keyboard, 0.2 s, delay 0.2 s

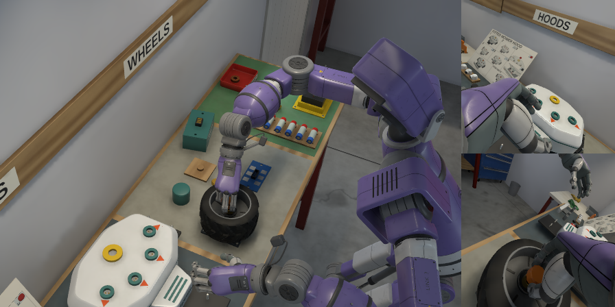R 81 1182 1003, 0 100 1, -15 1 -99, 26, tips 15 26 123, 24 67 125, 6 67 125, -10 40 63. L 29 1058 715, -37 57 73, 90 1 44, 53, tips 15 -13 124, 21 -81 125, 4 -81 125, -13 -81 122. Base. Camera 2149, 5 70 71, 100 -7 0

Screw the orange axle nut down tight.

R> f1 e17 x15 ring 0 0 -2 L> x1
